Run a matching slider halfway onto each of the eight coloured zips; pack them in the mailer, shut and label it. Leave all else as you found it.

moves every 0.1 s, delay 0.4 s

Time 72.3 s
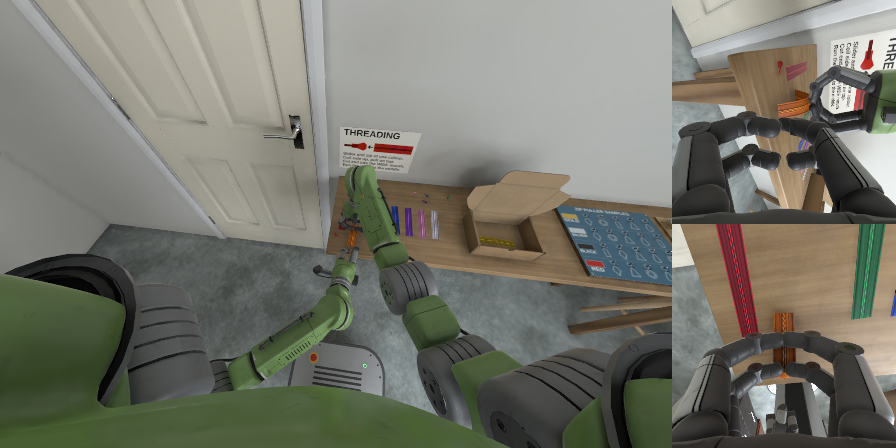C557 R518672365501600504597500476000t518494631i518505632m482508630r482491630e538615288 L508675340516553583525416548000t500500646i518489608m482489609r482511609e438641242

R552494496500516496500 L493490513474498506500
R551494496500516496500 L493492511479498505500
R552493496501516496500 L495494507485498503500
R551493496501516496500 L497496504491499502500
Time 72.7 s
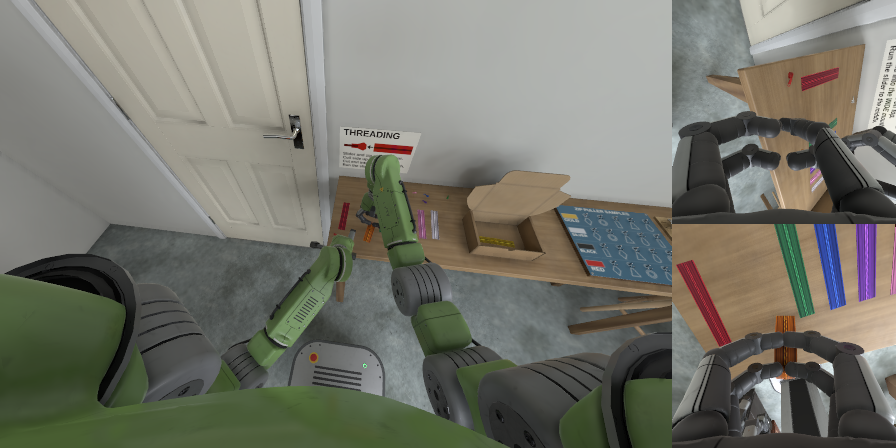C557 R538666364505600503589496455000t518494631i518505632m482508630r482491630e544614286 L505671345510584553529446579000t500500646i518489608m482489609r482511609e454638256

R551494495501516495500 L498498501496500502500
R551493496501516495500
R551494496501516496500
R551494496502516496500
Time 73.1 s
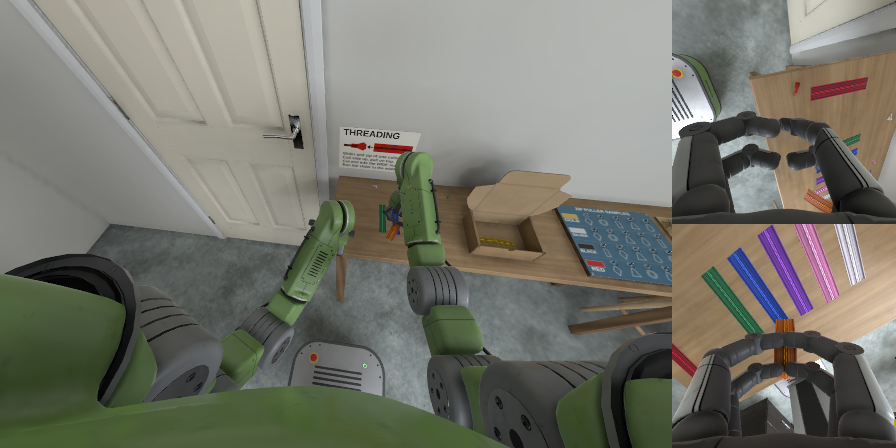C557 R561664362511599501575493435000t518494631i518505632m482508630r482491630e552614285 L502669348505596528529472592000t500500646i518489608m482489609r482511609e461633269

R551493496502516495500
R551493496502516495500
R551493496503516495500
R551493496503516495500
